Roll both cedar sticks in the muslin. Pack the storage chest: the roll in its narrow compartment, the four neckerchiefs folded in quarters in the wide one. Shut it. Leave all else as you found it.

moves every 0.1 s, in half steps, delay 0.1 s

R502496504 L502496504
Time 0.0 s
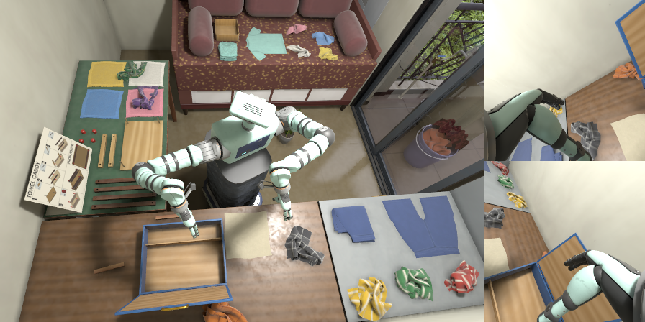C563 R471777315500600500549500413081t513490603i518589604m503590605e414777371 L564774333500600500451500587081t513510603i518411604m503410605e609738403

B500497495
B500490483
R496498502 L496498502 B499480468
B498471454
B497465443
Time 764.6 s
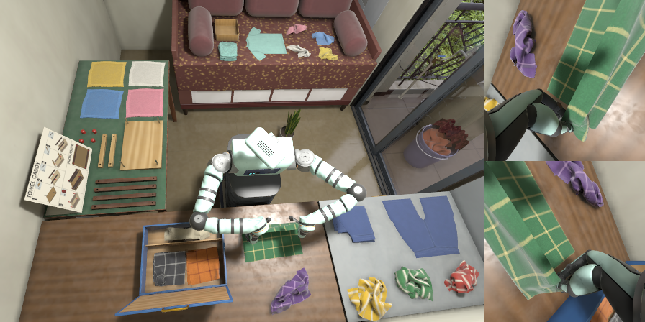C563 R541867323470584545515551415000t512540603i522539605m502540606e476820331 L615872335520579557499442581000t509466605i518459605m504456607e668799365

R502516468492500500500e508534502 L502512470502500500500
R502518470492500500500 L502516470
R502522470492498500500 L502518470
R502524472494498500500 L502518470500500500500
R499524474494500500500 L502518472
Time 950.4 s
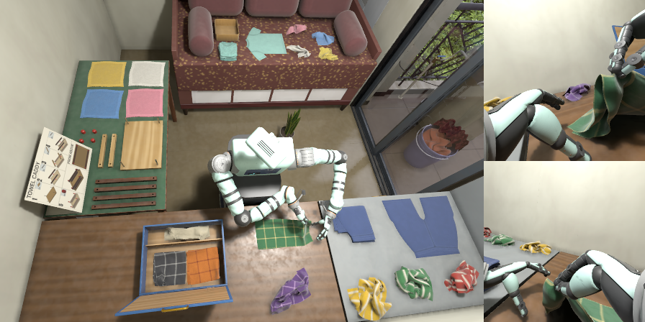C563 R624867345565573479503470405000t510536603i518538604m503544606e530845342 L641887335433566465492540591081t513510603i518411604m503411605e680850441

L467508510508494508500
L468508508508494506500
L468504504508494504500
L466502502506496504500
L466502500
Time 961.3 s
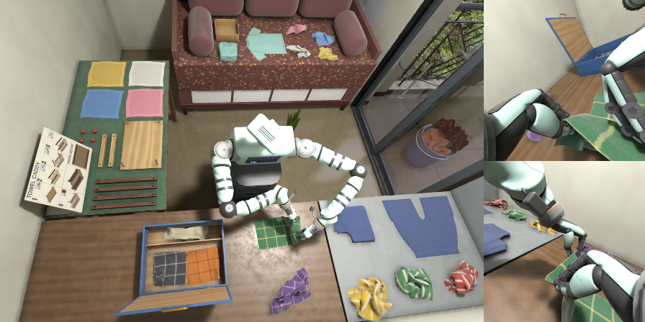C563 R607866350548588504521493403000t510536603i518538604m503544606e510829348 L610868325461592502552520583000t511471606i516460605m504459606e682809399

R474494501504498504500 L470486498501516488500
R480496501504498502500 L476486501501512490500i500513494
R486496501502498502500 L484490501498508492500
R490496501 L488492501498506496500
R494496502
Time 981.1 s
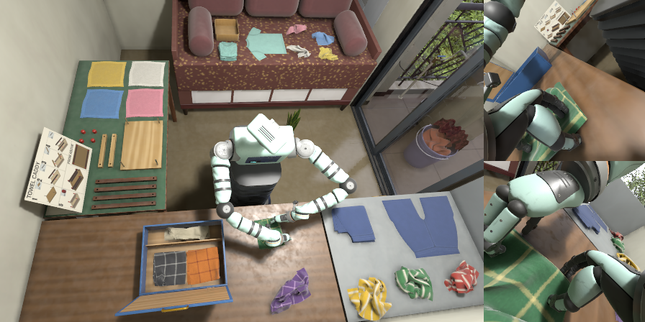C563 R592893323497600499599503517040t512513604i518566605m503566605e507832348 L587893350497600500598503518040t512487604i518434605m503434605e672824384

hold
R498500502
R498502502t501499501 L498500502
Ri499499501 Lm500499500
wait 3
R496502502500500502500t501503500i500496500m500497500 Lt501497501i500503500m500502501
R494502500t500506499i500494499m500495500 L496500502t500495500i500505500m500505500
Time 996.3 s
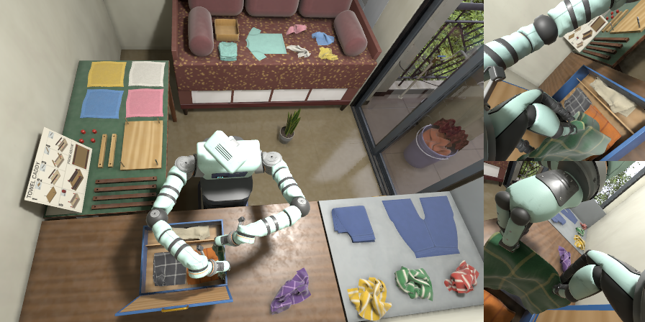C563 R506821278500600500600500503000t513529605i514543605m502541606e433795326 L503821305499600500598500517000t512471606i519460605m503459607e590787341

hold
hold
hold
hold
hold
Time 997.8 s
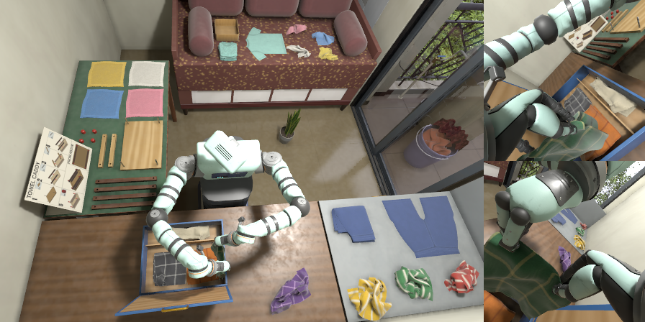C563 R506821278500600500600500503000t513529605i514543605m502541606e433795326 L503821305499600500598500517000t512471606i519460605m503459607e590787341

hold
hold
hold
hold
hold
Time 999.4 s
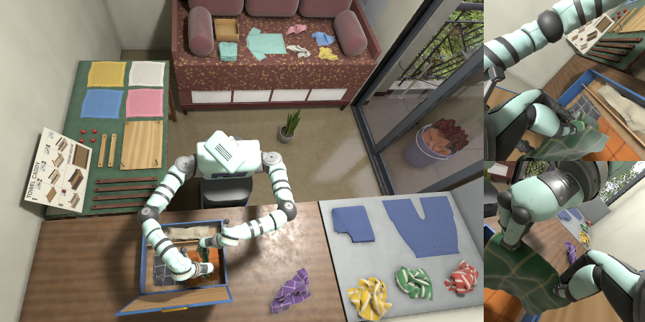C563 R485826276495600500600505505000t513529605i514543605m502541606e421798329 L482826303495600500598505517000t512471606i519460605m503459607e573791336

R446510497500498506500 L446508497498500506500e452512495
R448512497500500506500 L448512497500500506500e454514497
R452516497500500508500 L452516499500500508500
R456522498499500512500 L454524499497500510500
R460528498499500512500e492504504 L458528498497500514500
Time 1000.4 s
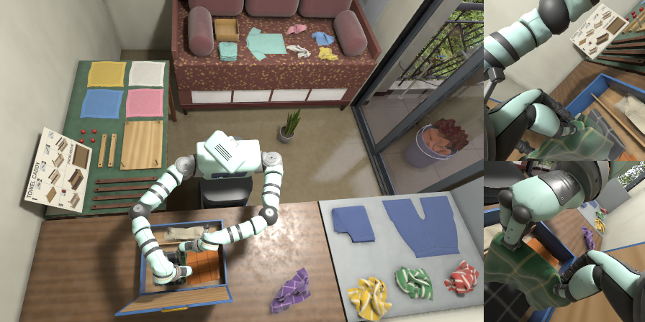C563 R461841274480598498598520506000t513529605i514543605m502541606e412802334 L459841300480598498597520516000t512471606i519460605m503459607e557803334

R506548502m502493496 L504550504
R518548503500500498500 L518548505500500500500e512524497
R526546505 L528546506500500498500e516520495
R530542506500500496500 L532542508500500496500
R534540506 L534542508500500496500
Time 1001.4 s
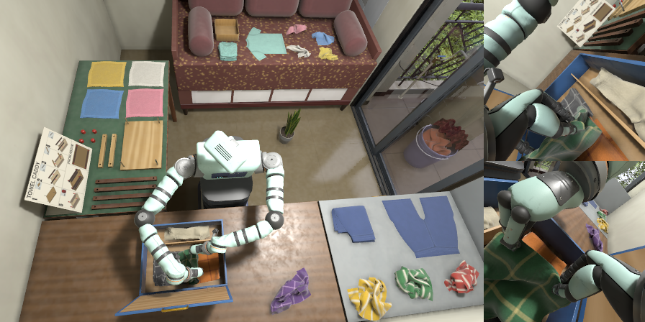C563 R475867275488599499599512506000t513529605i514542605m503541606e414817331 L472867302488599499598512516000t512471606i519460605m503459607e566814332

R542534506499500488500 L540536508503500488500
R542534506501500486500 L542534506503500486500
R542534506503500482500 L542534508501500482500
R542532506501502480500 L542534508501500478500
R540532508501502480500 L542532506503500478500
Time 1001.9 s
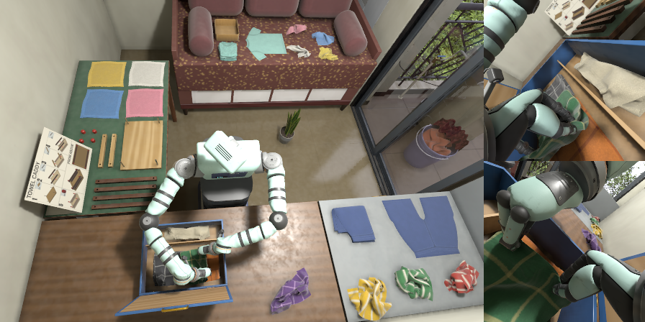C563 R486878276502600501600498506000t513529605i514542605m503541606e418825329 L484878303502600500599498516000t512471606i519460605m503459607e571816332

R536526506501500482500 L536524506503500482500e498494500
R528520504501500484500 L530518506501500486500
R522512505501500488500 L522512505501500488500
R514506505498500492500 L514506505500500492500
L506500504
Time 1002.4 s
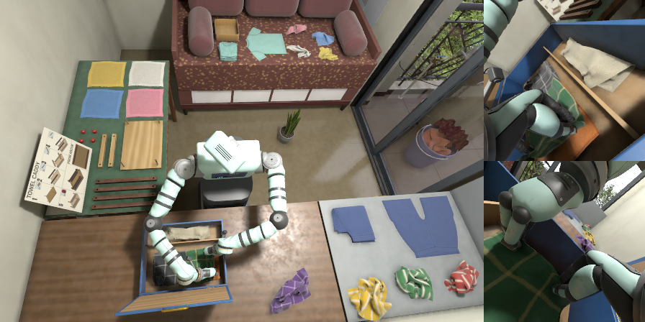C563 R495885277517598502598483506000t513530605i514542605m503541606e421835330 L492885304517599501597483516000t512471606i519460605m503459607e572814332

hold
R502496502
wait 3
Rt501516494i502490496m501495497 Lt502479492i497509496m501506496
R502496502t500506498i503499499m500503499 L504498502t501490496i499499499m500497498
Rt500495499i502511500m500509498 Lt501503498i500487501m500488499
R504498502t499491500i502515500m500513500 Lt501508499i501484501m500485499
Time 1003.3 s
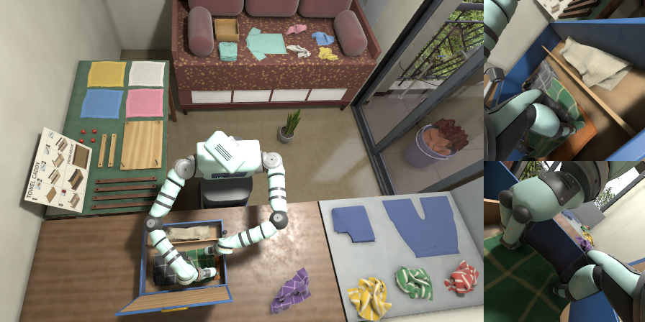C563 R495885277518598501598482506002t514530604i516544605m504544606e421835330 L493885304517599502597483516000t512470605i517458605m504456605e572814332

Rt499490500i502515499m500514499 Lt501511500i500483500m500486500
Ri501508500m500509500 Lt500507500i500491500m500493500
Rt500498500i500502500m500504500 Lt500503500i500497500
hold
Li500501500
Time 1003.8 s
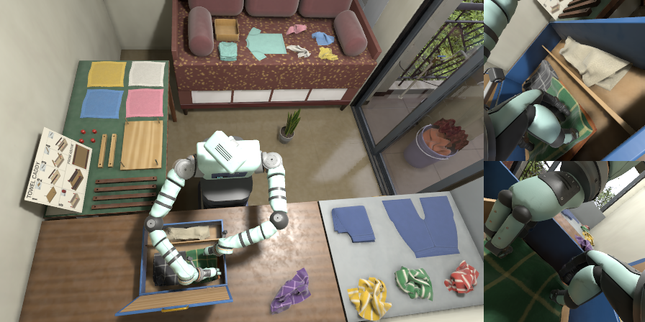C563 R495885277518598501598482506026t513520604i518558605m504558605e421835330 L493885304517599501597483516025t513479604i518441605m504442605e572814332

hold
L504496504
R504496504
L504498502
hold
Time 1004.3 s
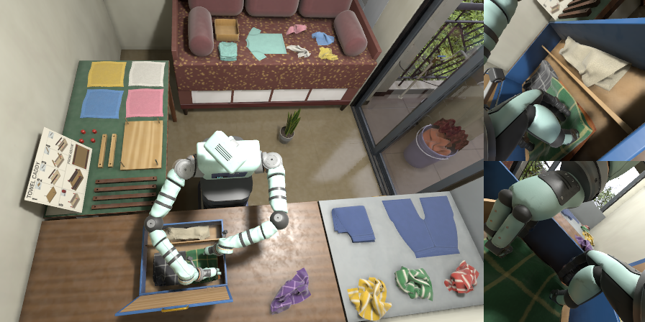C563 R496885278518598501598482506025t513521604i517558605m504558605e421835330 L493885304517599501597483516025t513480604i518442605m504442605e572814332

R502498502
hold
R502496502
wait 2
R506486502 L508486504
R508472504 L512472505
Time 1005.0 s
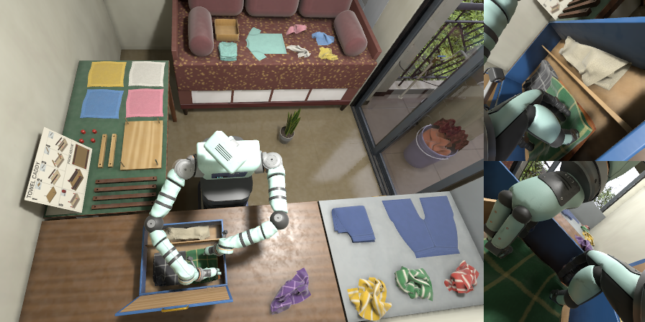C563 R496885277518598501598482506025t513521604i517558605m504558605e421836330 L493885304517599501597483516025t513480604i518442605m504442605e572814332

R510456505 L512456503
R510446505 L512444505
R508440506500500504500e505462490 L512440505500500502500
R506440506500500508500 L512440505500500506500
R506438506500500508500 L512440505499500510500
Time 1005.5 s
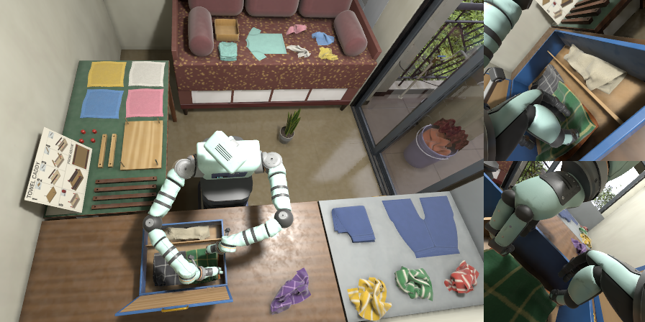C563 R498874278516599501598484506025t513521604i517558605m504558605e420829329 L496873304516599501597484516025t513480604i518442605m504442605e577807333

R506440508499500510500 L512442505499500510500
R503442510499504510500 L516444507500498508500
R503444514500506508500 L524448509500494506500
R503446520502508506500 L533452512500492506500e541470516
R503446522502512504500 L539454514500490506500
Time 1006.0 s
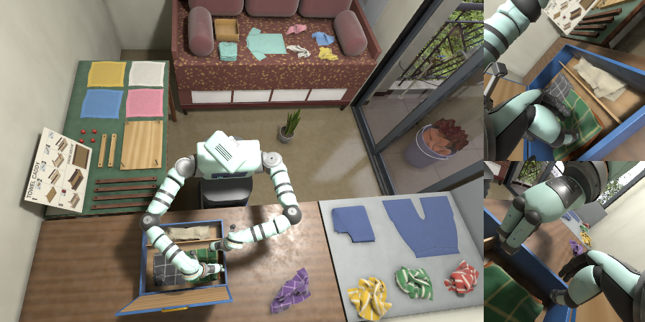C563 R498857280507600500600493503025t513521604i517558605m504558605e419815328 L501857305508600500598492519025t513480604i518442605m504442605e588797337

R505448522500514504500 L541456514500488506500
R505448522500514506500e496458506 L539456514500490504500
R503448522500512506500e498456506 L539458514500490504500
R503450522502512504500 L539458512500488504500
R501458518502512504500 L533464512500490504500
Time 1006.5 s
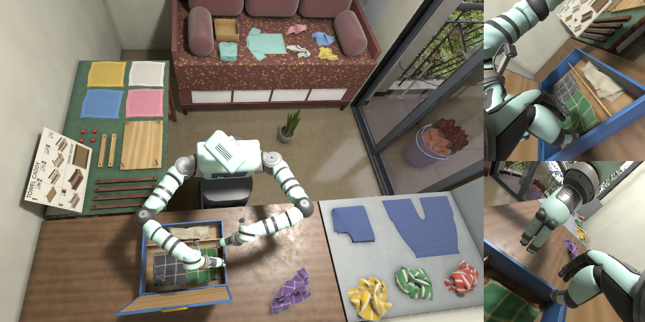C563 R499844285503600499600497491025t513521604i517558605m504558605e417806330 L510847309503600500596497528025t513480604i518442605m504442605e598791342

R501466514500508504500 L526472509500494504500
R501476510500506502500 L520480507500496502500
R502482508 L512486505502496500500
L506490502
L502494502500500500500
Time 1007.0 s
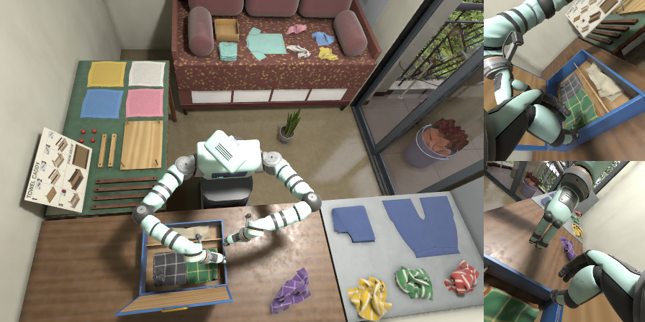C563 R499836289500600500599500484025t513521604i517558605m504558605e416800332 L517840310500600500594500535025t513480604i518442605m504442605e605788347

hold
hold
hold
B500508500
B499521500
B498535499
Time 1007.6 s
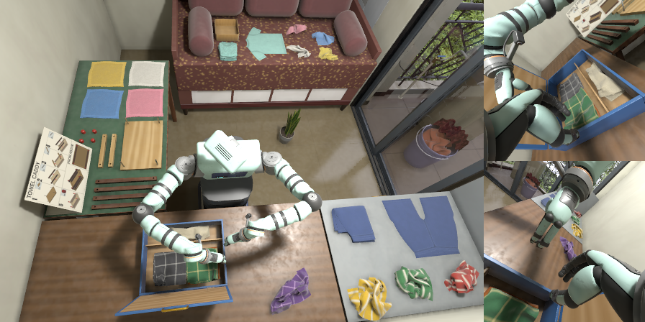C563 R499836289501600500599499484025t513521604i517558605m504558605e417800332 L517840310501600500594499535025t513480604i518442605m504442605e607788348

B498547500
B498554500
B497557500
B497556500
B498550499
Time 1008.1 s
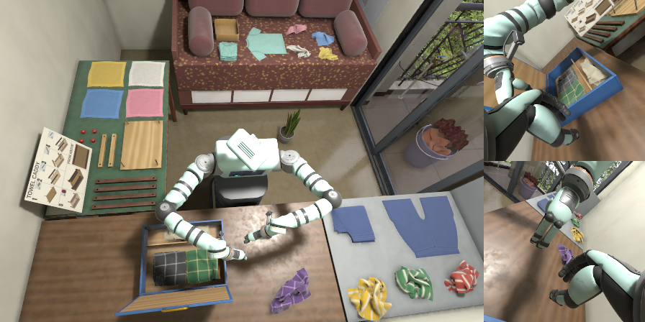C563 R529836293500600500599500484025t513521604i517558605m504558605e449800337 L548840315500600500594500535025t513480604i518442605m504442605e638788352

B499540499
B499528500
B499513501
hold
hold
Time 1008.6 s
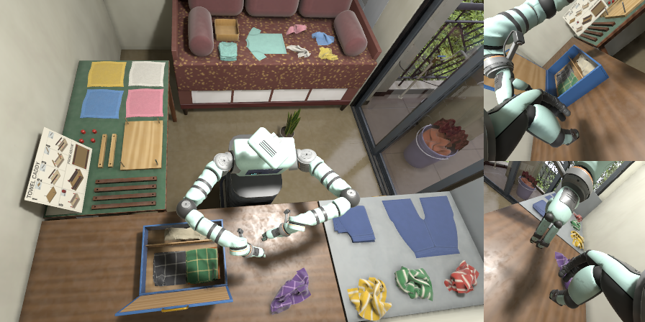C563 R545836295500600500599500484025t513521604i517558605m504558605e461800338 L563840317500600500594500535025t513480604i518442605m504442605e650788354

hold
hold
hold
hold
hold
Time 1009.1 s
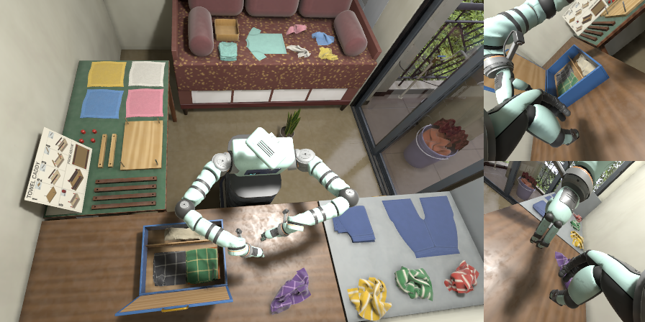C563 R544836295500600500599500484025t513521604i517558605m504558605e461800338 L562840317500600500594500535025t513480604i518442605m504442605e651788354

hold
R498496504502506498500t500495500i500505500m500504500 L512502495t500502500i500498500m500498500
R500496506504512494500t500492500i500508500m500507500 L529508488500498500500
R499496510509516490500 L543514478500496500500
R499496512511520489500m500504500 L554520471500494500500
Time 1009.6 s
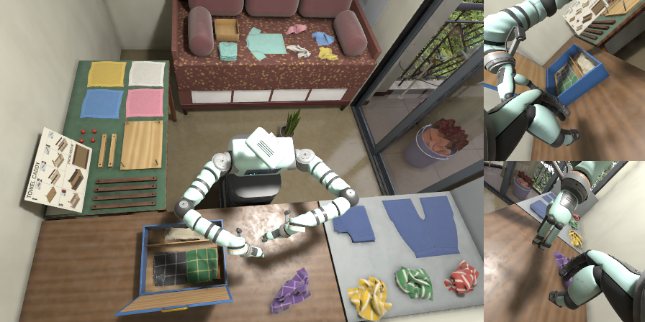C563 R544836296504600502597497478035t513516604i517564605m504563605e459800340 L566841315500600500593500536028t512481604i518440605m503440605e654790355

R497496510511524489500 L558522469500494502500
R495496510513524489500 L558520469498494502500
R497496512513522489500 L558520469498494500500
R497496512511524489500 L558522469500494500500
R497496512511524489500 L558522469500494500500
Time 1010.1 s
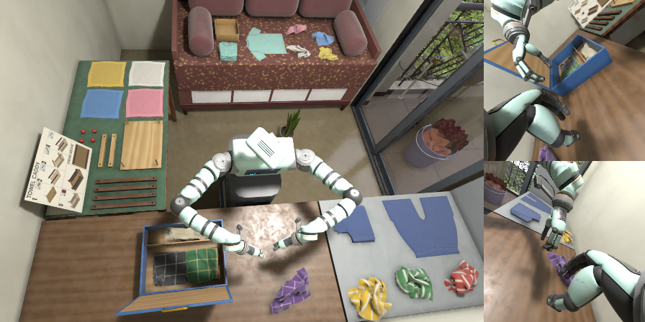C563 R543836298515598511590491458040t513513604i517566605m504566605e454800342 L580847306499600500592501540029t512481604i518440605m503440605e661796358

R497494512513524489500 L556520469498494500500
R495496512513524487500 L558520469498494500500e512516507
R495496512511522487500 L558520469500494500500
R495496512511522489500 L556520469500494500500
R497496512513524489500 L552524471
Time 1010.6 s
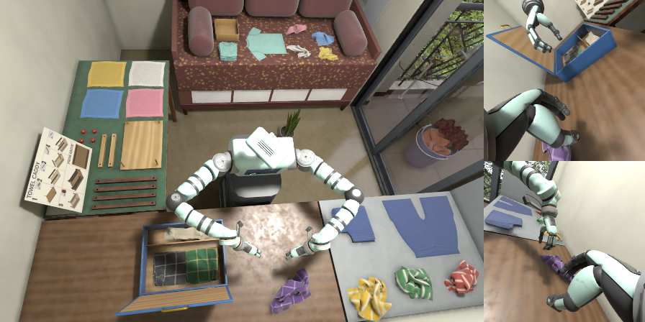C563 R543835301529594516577487438040t513513604i517566605m504566605e449799347 L596854297498600500589502545029t512481604i518440605m503440605e666802361

R497496512513524489500 L541524476498498498500
R497496510511522489500 L533524480
R497496510511522489500 L527524483498498500500
R497496510511524489500 L523526485
R497496510511524489500 L521524485
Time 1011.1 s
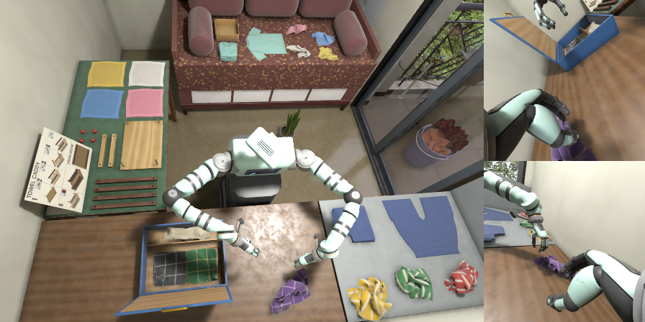C563 R543835304543588518559487421040t513513604i517566605m504566605e445797351 L608862290498600499588502547029t512481604i518440605m503440605e667808361

R497496510511524489500 L521524487
R498498508513524489500 L521526487
R497498510513522489500e496492508 L521526485
R497496510511522489500 L521526485
R497496510511524489500 L521524485
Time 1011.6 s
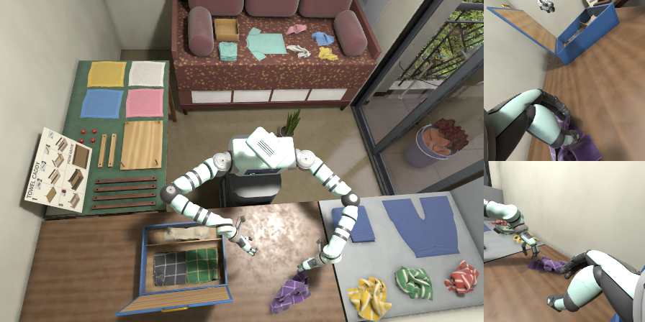C563 R542834306557580517538492408040t513513604i517566605m504566605e443795355 L614870285498600499588502547029t512481604i518440605m503440605e666814360

R499498510511524487500 L523526487
R499496510511524489500 L521528487
R497496510511520491500 L519534487
R500496508508516492500 L515538491
L510540495e485524487
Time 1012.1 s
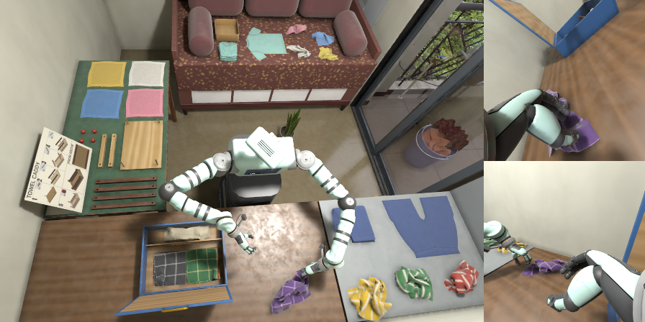C563 R542834307568572510517498401040t513513604i517566605m504566605e441795357 L619878280498600499588502547029t512481604i518440605m503440605e664820358

R500498504500502498500 L504538498
L502530500
L500518502
L500506502
hold
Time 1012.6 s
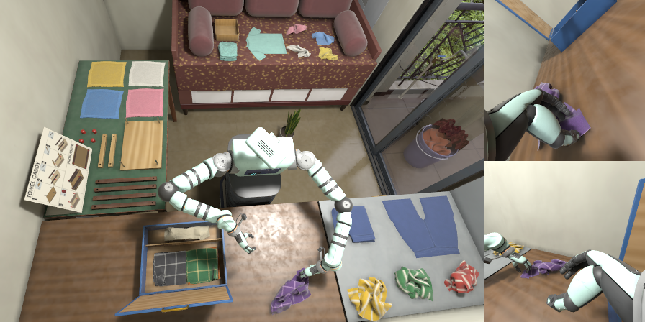C563 R542834308570571509513500401040t513513604i517566605m504566605e440796357 L621888279498600499588502547029t512481604i518440605m503440605e662826357

hold
L500504504
L502512504
L504516504
L504514504
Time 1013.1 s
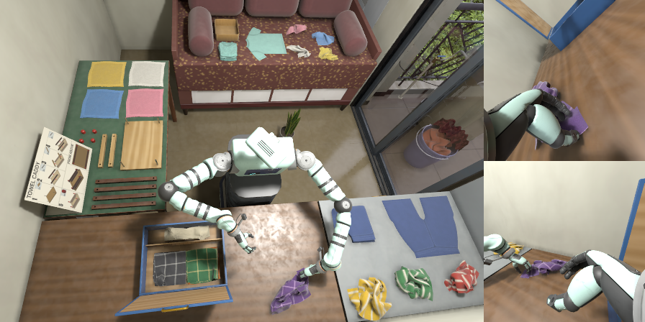C563 R542834308570571509513500401040t513513604i517566605m504566605e440796357 L621891279498600499588502548029t512481604i518440605m503440605e661828357

L502506504
hold
hold
hold
L500498502
L500500502
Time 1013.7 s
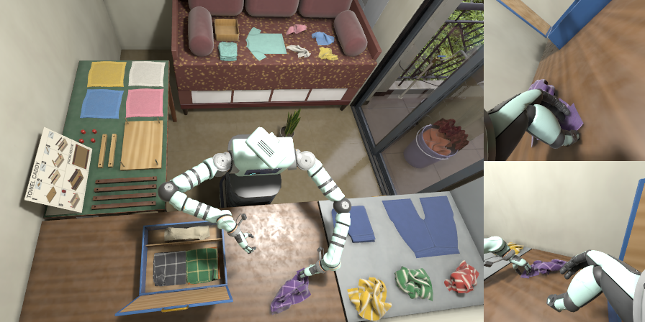C563 R542834308570571509513500401040t513513604i517566605m504566605e440796357 L622893280499600499588502547029t512481604i518440605m503440605e661828357

L500502504
hold
L500498502
hold
hold
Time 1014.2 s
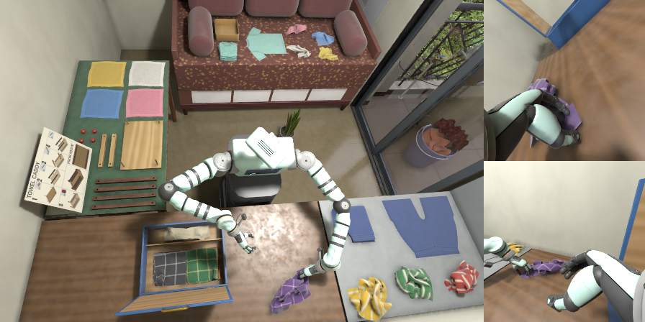C563 R542834308570571509513500401040t513513604i517566605m504566605e440796357 L622893280498600499588502547029t512481604i518440605m503440605e661829357

hold
hold
L500500502
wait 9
L500502504i500499500
hold
L500500502
hold
hold
hold
Lt500496500i500503500m500503500
Lt500495500i500504500m500505500
L498498502i500504500
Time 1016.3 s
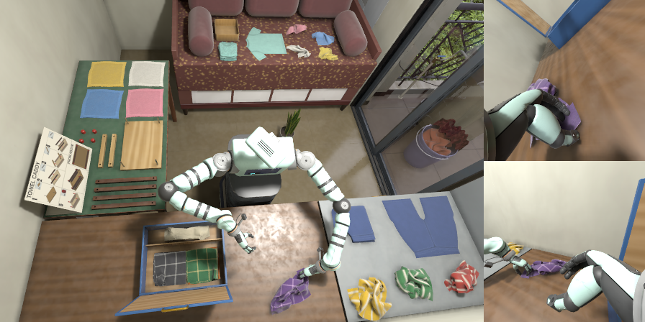C563 R542834308570571509513500401040t513513604i517566605m504566605e440796357 L622894280498600499588502548025t512479604i518442605m503442605e661829357

Lt500495500i500504500m500505500
L498500502t500496500i500505500m500505500
L498500502t500496500m500505500
L498498502t500496500i500505500m500505500
L498498500t500496500i500505500m500505500
